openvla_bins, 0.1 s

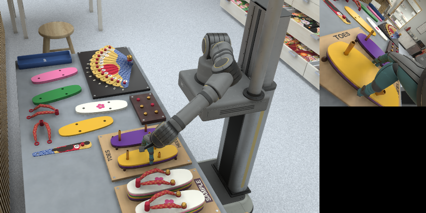R -45 177 1365, -10 80 58, -33 -58 74, 77, tips 13 -4 104, 18 86 105, 3 85 105. Base. Camera 984, 5 -80 -60

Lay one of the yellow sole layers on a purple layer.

128 128 128 128 128 128 247 128 127 128 128 128 128 128 129 128 128 128 128
